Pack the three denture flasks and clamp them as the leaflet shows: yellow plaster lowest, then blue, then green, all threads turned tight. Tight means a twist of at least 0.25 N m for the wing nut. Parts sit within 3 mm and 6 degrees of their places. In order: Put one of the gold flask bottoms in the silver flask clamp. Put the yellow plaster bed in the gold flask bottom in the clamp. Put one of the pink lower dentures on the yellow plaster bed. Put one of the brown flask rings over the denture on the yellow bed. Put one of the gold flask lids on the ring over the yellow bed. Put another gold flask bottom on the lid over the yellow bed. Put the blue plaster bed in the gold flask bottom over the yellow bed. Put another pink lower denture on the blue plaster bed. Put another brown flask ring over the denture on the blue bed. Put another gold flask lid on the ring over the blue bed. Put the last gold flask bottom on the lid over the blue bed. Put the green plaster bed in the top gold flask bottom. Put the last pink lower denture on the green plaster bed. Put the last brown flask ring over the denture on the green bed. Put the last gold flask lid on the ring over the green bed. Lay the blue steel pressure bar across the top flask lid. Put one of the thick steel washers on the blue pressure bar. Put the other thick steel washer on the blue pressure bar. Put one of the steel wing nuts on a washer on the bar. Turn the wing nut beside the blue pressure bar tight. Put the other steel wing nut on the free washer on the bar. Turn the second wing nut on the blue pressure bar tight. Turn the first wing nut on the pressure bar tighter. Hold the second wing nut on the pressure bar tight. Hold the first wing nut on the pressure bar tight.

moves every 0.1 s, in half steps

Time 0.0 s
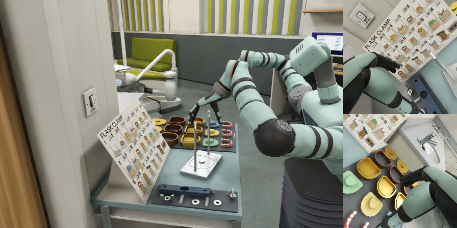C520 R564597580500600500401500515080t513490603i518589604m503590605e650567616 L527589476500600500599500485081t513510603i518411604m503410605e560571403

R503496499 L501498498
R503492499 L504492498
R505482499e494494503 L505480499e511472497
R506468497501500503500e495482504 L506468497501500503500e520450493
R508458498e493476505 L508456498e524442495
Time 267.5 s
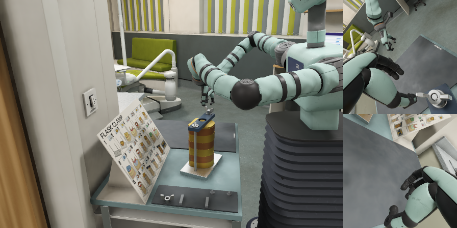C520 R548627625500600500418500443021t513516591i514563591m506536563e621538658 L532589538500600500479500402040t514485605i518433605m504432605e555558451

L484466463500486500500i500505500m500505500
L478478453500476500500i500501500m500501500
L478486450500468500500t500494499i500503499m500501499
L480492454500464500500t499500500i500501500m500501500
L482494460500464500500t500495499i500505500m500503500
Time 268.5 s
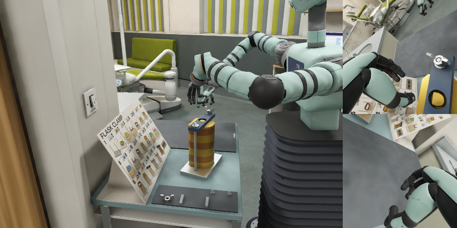C520 R548627625500600500418500443021t513516591i514563591m506536563e621538658 L521586516500600500541500409033t513483604i518438605m504437605e563550431

L484502463500464500500
L484502463500464500500
L483504461500464500500
L483504461500464500500
L484506463500464500500
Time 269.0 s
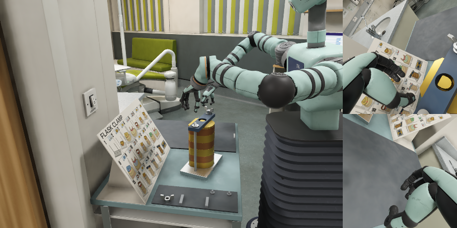C520 R548627625500600500418500443021t513516591i514563591m506536563e621538658 L516588506501600501570500428034t513483604i518438605m504437605e567548424

L485508466499462502500
L484510463499462502500
L484512463500464500500
L485514466500464500500
L487514467500464500500
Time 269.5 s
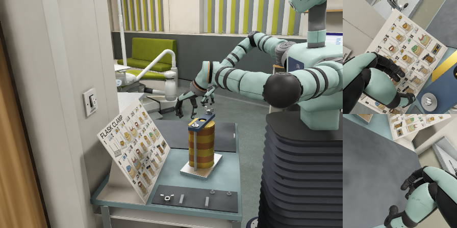C520 R548627625500600500418500443021t513516591i514563591m506536563e621538658 L511592496500600501590500457034t513483604i518438605m504437605e569547422

L487516467500464500500
L487518467499464502500
L488520468499464502500
L487522470500464500500
L486522471500464500500
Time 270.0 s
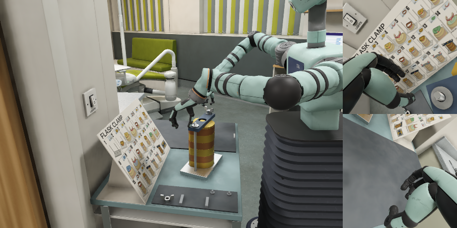C520 R548627625500600500418500443021t513516591i514563591m506536563e621538658 L507598488500600501600500491034t513483604i518438605m504437605e570548421

L488524472500464500500
L489524471500464500500
L489524471497464501500
L490526473497462501500
L490526473500462500500e489506515
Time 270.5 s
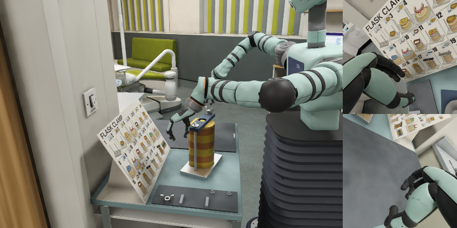C520 R548627625500600500418500443021t513516591i514563591m506536563e621538658 L503606480500600500596500527034t513483604i518438605m504437605e567551424

L488526472500464500500e488506516
L490526473500464500500
L490526473499464502500
L490526473499464502500
L490526473500464500500
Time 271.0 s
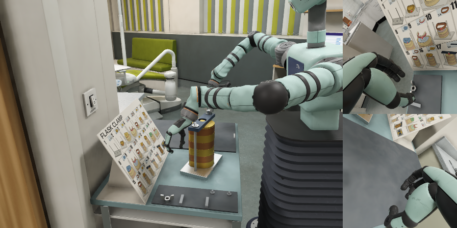C520 R548627625500600500418500443021t513516591i514563591m506536563e621538658 L499614473500600501581500558034t513483604i518438605m504437605e565553428

L490528473500464500500
L490528473500464500500
L492528474500464500500
L492528474499464502500
L490528473497464501500
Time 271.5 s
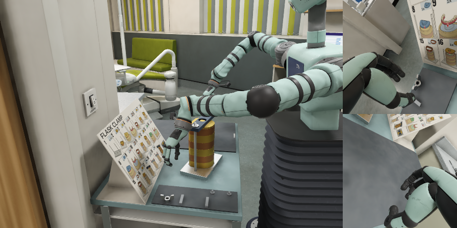C520 R548627625500600500418500443021t513516591i514563591m506536563e621538658 L496623466500600500556500583034t513483604i518438605m504437605e562558434

L490530473500464500500
L487534470500464500500
L485542466499468502500
L482556460499478502500
L483562458500486500500
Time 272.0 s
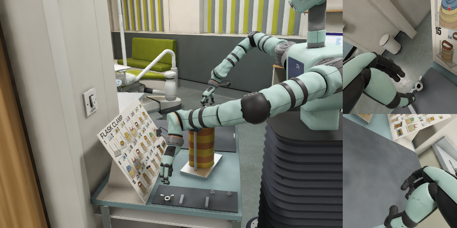C520 R548627625500600500418500443021t513516591i514563591m506536563e621538658 L491636457501600500530500595034t513483604i518438605m504437605e559566442

L488552468
L495534481
L501514491
hold
hold
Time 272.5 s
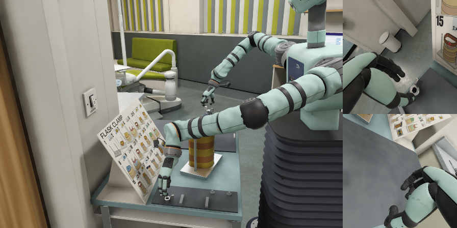C520 R548627625500600500418500443021t513516591i514563591m506536563e621538658 L490643453501600500529500596034t513483604i518438605m504437605e560571445

L503508499499498502500
L503522499499496502500
L503530499
L503534499
L504528498
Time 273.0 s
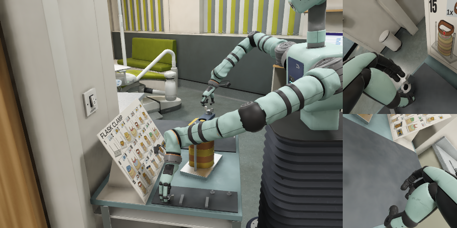C520 R548627625500600500418500443021t513516591i514563591m506536563e621538658 L490650453500600500527500596034t513483604i518438605m504437605e560575449

L504518500
L503508499
hold
hold
Lt500498500i500502500m500502500
Lt500496500i500505500m500504500
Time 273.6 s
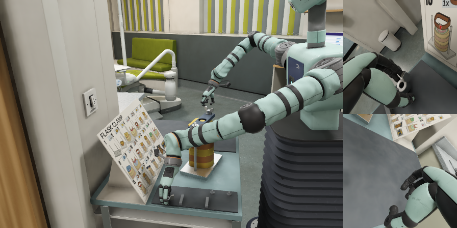C520 R548627625500600500418500443021t513516591i514563591m506536563e621538658 L490652454500600500527500596032t513483604i518439605m504438605e560577450

Lm500504500
Lt500496500i500505500m500504500
Lt500496500i500500501m500504500
Li500499500m500504500
Lt500497500m500504500
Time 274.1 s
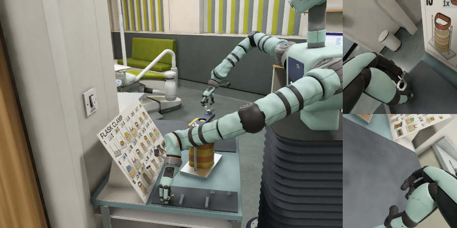C520 R548627625500600500418500443021t513516591i514563591m506536563e621538658 L490652453500600500527500596023t513478604i518441606m504444605e560577450

Lt500497500m500504500
Lt500496500m500505500
Lt500496500m500502500
Lt500499500i500501500m500500499
L504498498t500494498i500505499m500502499
Lt501488496i500509498m500504498
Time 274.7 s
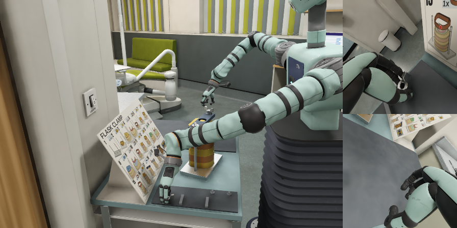C520 R548627625500600500418500443021t513516591i514563591m506536563e621538658 L490652454500600500527500596020t513477605i518442605m504446605e560577450

Lt501485495i500510497m500505498
Lt500490497i500505499
Lt500490497i499505499m500506498
Lt500493498i499503499
Lm500505499
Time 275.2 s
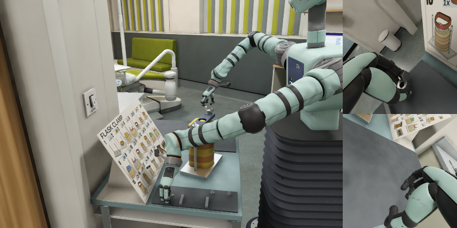C520 R548627625500600500418500443021t513516591i514563591m506536563e621538658 L490652453500600500527500596015t513474604i518446605m503447605e560577450

hold
L503494499i500504499
L503476499
L503456499500502500500t499491498m501505498e496470479
Re490498497 L505446503502512501500
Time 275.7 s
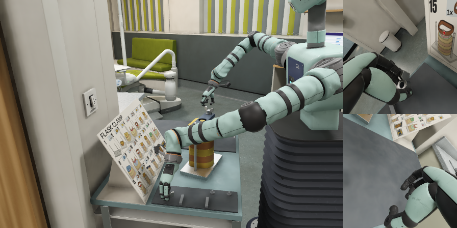C520 R548627625500600500418500443021t513516591i514563591m506536563e621538658 L490648454500600500528500596015t513474604i518446604m503447605e560574447

L509446508500524500500t499489497i500506499m501506498
L511452509500532500500t500487496i500507498m500507497
L512462511500536500500
L512466511501538498500t500486496i499507498m500508497
L510468510501538498500
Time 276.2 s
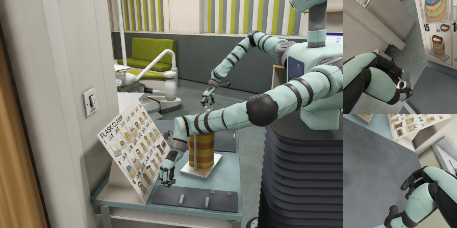C520 R548627625500600500418500443021t513516591i514563591m506536563e620537658 L492636457499600500556501583014t513474604i518447604m503447605e562565435

L510468510500538500500
L512468511500538500500
L511470513501538498500
L511470513501536498500
L512470511502536501500
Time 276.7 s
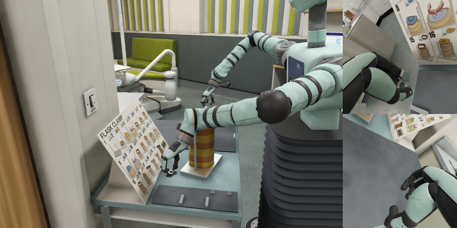C520 R548627625500600500418500443021t513516591i514563591m506536563e620537658 L495628460500600499582501558014t513473604i518446605m503447605e567559426

L512470511502538501500t499489496i500506498
L513470514500538500500t499487496i500507498
L513470514500536500500t499489497i500505499
L513470514501536498500t499491497i499504499m501507497
L513470514501538498500t499489497i499505499
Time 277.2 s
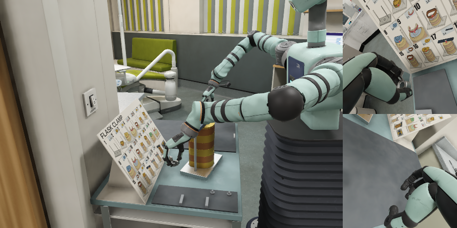C520 R548627625500600500418500443021t513516591i514563591m506536563e620537658 L498621464499600500597501525014t513474604i518447605m503448605e572555419

L513470514500538500500t500487496i499506498m501508497
L513470514500538500500
L513472514500538500500
L514472515502536501500
L513472517503536499500
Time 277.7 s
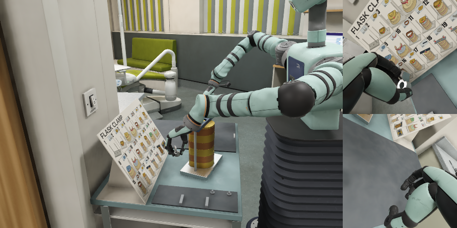C520 R548627625500600500418500443021t513516591i514563591m506536563e620537658 L501614469499600500599501489014t513474604i517447605m503448605e576550415

L513470517501538498500
L514470515500538500500e506480494
L514472515500538500500
L513472517500538500500
L513472514500536500500
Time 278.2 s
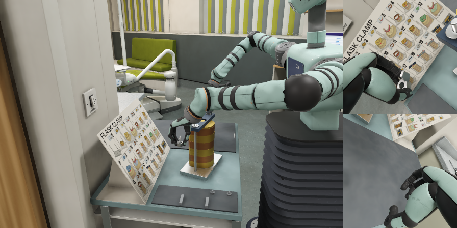C520 R548627625500600500418500443021t513516591i514563591m506536563e620537658 L504607474499600500589501454014t513474604i517447605m503448605e578546413

L513472514500538500500
L513470517500538500500t499489497i500504499m501507497
L513472517501538498500t499490497
L514472515501538498500t499489497
L514472515500538500500t499487496i499506499m501508497
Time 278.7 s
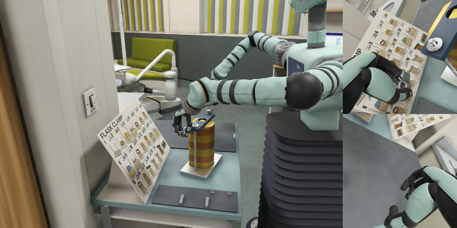C520 R548627625500600500418500443021t513516591i514563591m506536563e620537658 L507599478500600500567501425015t512474604i518447605m503448605e578545413

L513472517500538500500t500486495i499506498
L513474517500538500500
L513474517500536500500
L517476519500536500500
L516476521500538500500
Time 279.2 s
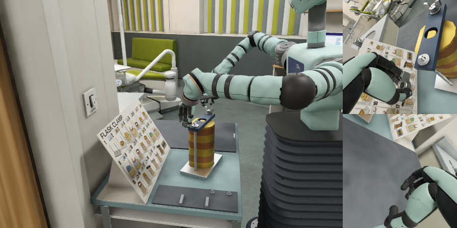C520 R548627625500600500418500443021t513516591i514563591m506536563e620537658 L511593483499600501536501407014t512474604i517447605m504447606e575546415

L518478524500538500500
L521480528500536500500
L529488538498530499500
L534498545498522499500
L529512538e487504515
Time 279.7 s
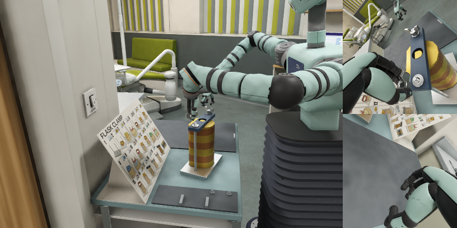C520 R548627625500600500418500443021t513516591i514563591m506536563e620537658 L517590493500600500506500400014t512474604i517447605m504447606e570547420

L518520524e493506508
L510514510502500501500e494508506
hold
hold
hold
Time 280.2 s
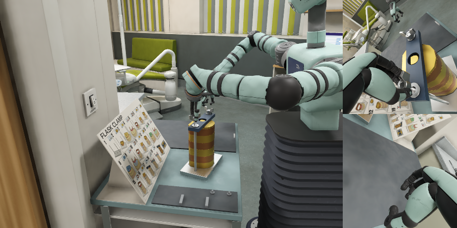C520 R548627625500600500418500443021t513516591i514563591m506536563e620537658 L519593496499600500505500400014t512474604i517447605m504447606e570548421

L502500497502500501500
L502502497503500502500
L502506497503500502500
L504510498
L503512499t500487496m500509496
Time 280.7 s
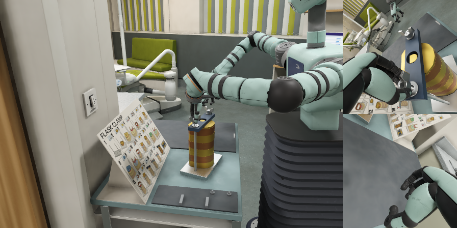C520 R548627625500600500418500443021t513516591i514563591m506536563e620537658 L519595496498600502505502400014t512474604i517447605m504447606e570550420

L503510499
L503504499
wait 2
Lt500493498i500503499m501504498
Lt500499500i500499500m500500501
Lt500501500m500499500
Lt500501500i500498500m500498500
Lt500502499i500498500m500498499
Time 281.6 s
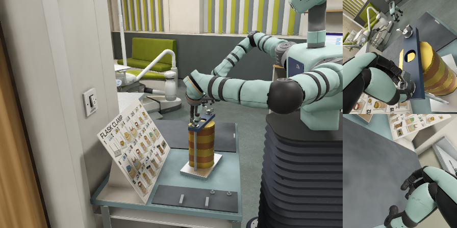C520 R548627625500600500418500443021t513516591i514563591m506536563e620537658 L520597496498600502505502400018t513477604i518445604m503446605e570550420

Lt500502500i500497500m500497500
Lt500506500i500495501m500493500
Lt500505500
hold
Lt500501500
L501496498t500504500i500495500m501496500
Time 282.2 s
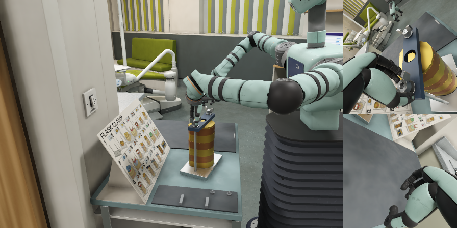C520 R548627625500600500418500443021t513516591i514563591m506536563e620537658 L520597496498600502505502400030t512482604i518440605m503439605e570550420

L501490498t500509500i500490500m501491500
L504488505498500499500
L510488515497500498500
L500490516497496498500
L473494507499488497500
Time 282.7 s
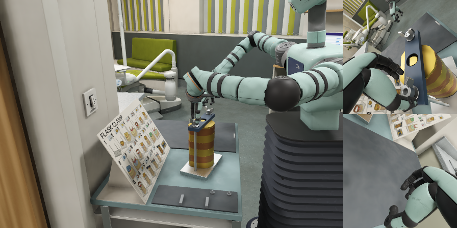C520 R548627625500600500418500443021t513516591i514563591m506536563e620537658 L520595498500600500506500400048t512491604i518431605m504431605e569549422

L458498508501482498500
L462498522500482500500
L478498534499482502500
L495496541501480503500
L512496539501480503500t500497501
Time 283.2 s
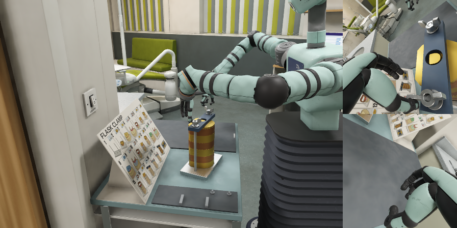C520 R548627625500600500418500443021t513516591i514563591m506536563e620537658 L512595505500600500523500403052t512494604i518430605m504430605e564549428

L531498530500482500500t500495501
L540496511500482500500t502495501e511478485
L543496490502480501500t503495500
L535498472500480500500t504497500
L520498456500482500500t504500500
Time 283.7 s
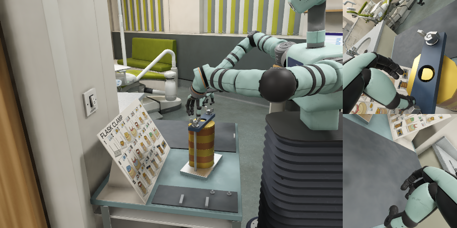C520 R548627625500600500418500443021t513516591i514563591m506536563e621537658 L520595506500600500541500409044t511487605i518430605m504430605e568543423

L500498452500482500500t504502500
L478500453500480500500t503504500
L463500465500480500500t501505500
L454498483500482500500t498506500
L455498502500482500500t495505500
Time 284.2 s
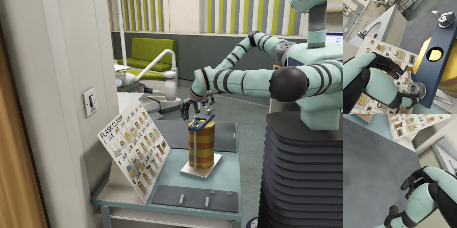C520 R548627625500600500418500443021t513516591i514563591m506536563e620537658 L514595497500600500557500418048t518491605i518430605m504430605e571543420

L460498521500482500500t494502500
L476498534499482502500t494499500
L497498542501482503500t496496500
L518496538501482503500t498494500
L534496524500480500500t501493500
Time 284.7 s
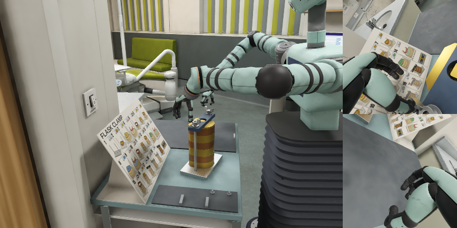C520 R548627625500600500418500443021t513516591i514563591m506536563e620537658 L509596505500600500570500429052t508495604i518430605m504430605e566542427

L543496509500480500500t503494500
L545498489500482500500t505496500
L538498471500482500500t505500500
L523498456500480500500t505502500e523488472
L501498450500480500500t503504500e520490477
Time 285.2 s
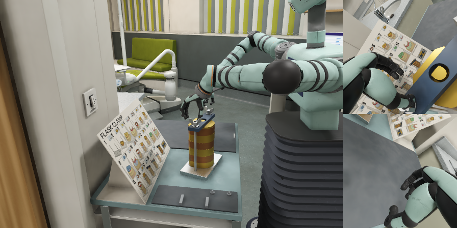C520 R548627625500600500418500443021t513516591i514563591m506536563e621537658 L518595501500600500582500443043t513486604i518430605m504430605e570538422

L481498452500482500500t501505500e513498485
L467498465500482500500t499505500e500500500
L458500481500482500500t496505500e487504515
L456500500500482500500t495502500e478504527
L463496520500482500500t495499501
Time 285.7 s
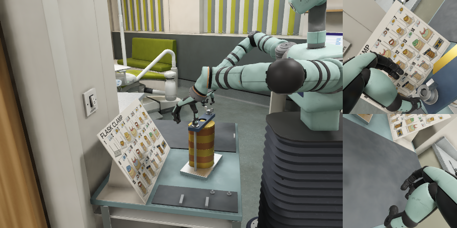C520 R548626625500600500418500443021t513516591i514563591m506536563e620537658 L509596495501600500591500459053t515496604i518430605m504430605e569538423

L478498534499482502500t496496501
L498498540501480503500t498493501
L519496536502480501500t501492500
L536496525500482500500t504493500
L546496508499482502500t505496500
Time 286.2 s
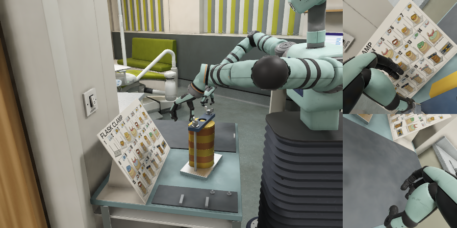C520 R548627625500600500418500443021t513516591i514563591m506536563e620537658 L509596503500600500597500476046t508489604i518430605m504430605e564537431

L549498487500482500500t505500500
L539498467500480500500t505503500
L524500454500480500500
L502498448500482500500t501505500
L483498453498482499500t498505500
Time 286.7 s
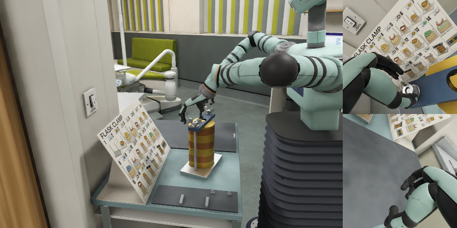C520 R548627625500600500418500443021t513516591i514563591m506536563e620537658 L516596495500600501600500494045t517488604i518430605m504430605e568535425

L467498465498482499500t496505500
L458498481500482500500t494502500
L461498500500482500500
L467498521499480502500t496495500
L483498534499480502500t499494500
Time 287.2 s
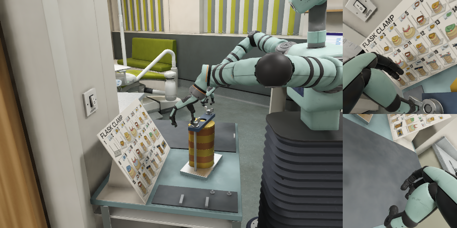C520 R548627625500600500418500443021t513516591i514563591m506536563e620537658 L507596492501600500599499513054t510496604i518430605m504430605e565535430

L502498540500482500500t501493500
L521498535502482501500t504494501
L539498525501480503500t505496501
L549498507500480500500t506500501
L549498487500482500500
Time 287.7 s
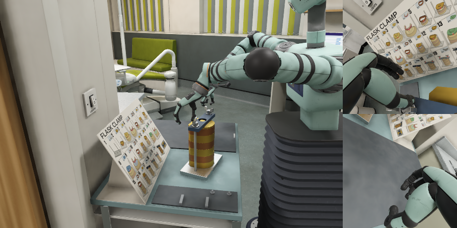C520 R548627625500600500418500443021t513516591i514563591m506536563e620537658 L512596499500600500595500531043t512486605i518430605m504430605e561532438

L541498468500482500500t503504500
L526498455500480500500t501505500
L506498450498480499500t499506500
L486500453498482499500t496505499
L470498464500482500500t495502499
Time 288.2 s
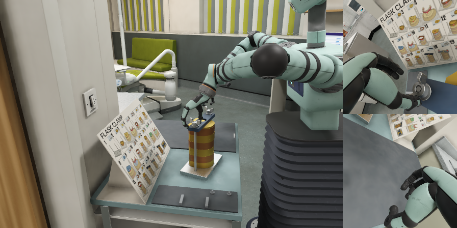C520 R548627625500600500418500443021t513516591i514563591m506536563e620537658 L516596489500600500588500547052t517495605i518430605m504430605e564530433

L460498482500482500500t494498499
L461498503500482500500t496494500
L471498523500482500500t498493500
L483498525499486502500t502493500
L494496515499492502500t507493501
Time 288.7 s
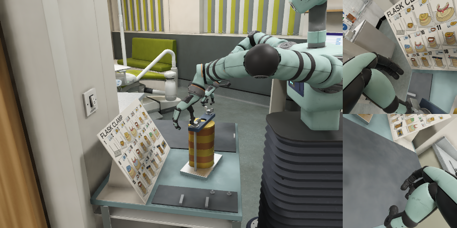C520 R548627625500600500418500443021t513516591i514563591m506536563e620537658 L508596489501600500579500561051t503494603i518430605m504430605e560531440

Lt511494501
Lt513495502
Lt514497501
Lt515498501
Lt515499501
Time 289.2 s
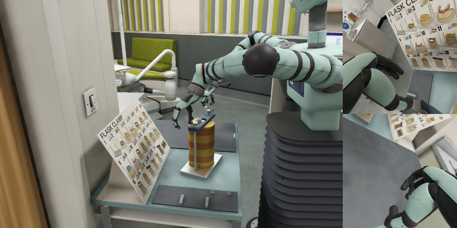C520 R548626625500600500418500443021t513516591i514563591m506536563e620537658 L507596490500600500579500562045t508487604i518430605m504430605e560531441

Lt514501501
Lt513502501
Lt511504500
hold
Lt508505500
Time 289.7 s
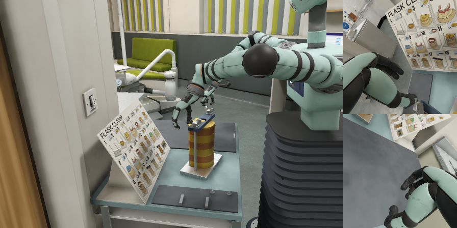C520 R548627625500600500418500443021t513516591i514563591m506536563e620537658 L507596490500600500579500562044t515487605i518430605m504430605e560531441

Lt507506500
hold
L503496502t506506500
L505490496t506507499
L504476498
